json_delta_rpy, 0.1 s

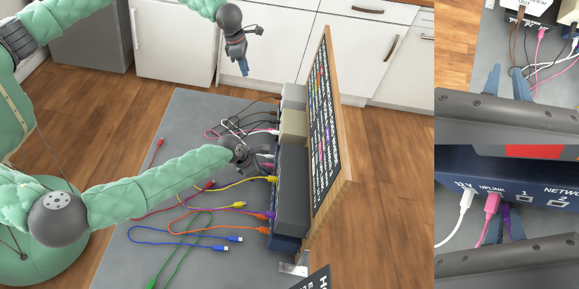R 1033 115 19, 61 31 -73, 45 -89 0, 14. L 887 415 213, 39 2 -92, 6 -100 0, 22. Camera 968 -636 902, -10 68 -72, 97 23 8

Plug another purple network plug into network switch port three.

{"right": {"position": {"x": -1.2, "y": -0.7, "z": 0.5}, "grip": 0.00}, "left": {"position": {"x": 0.0, "y": -0.2, "z": 0.0}}}
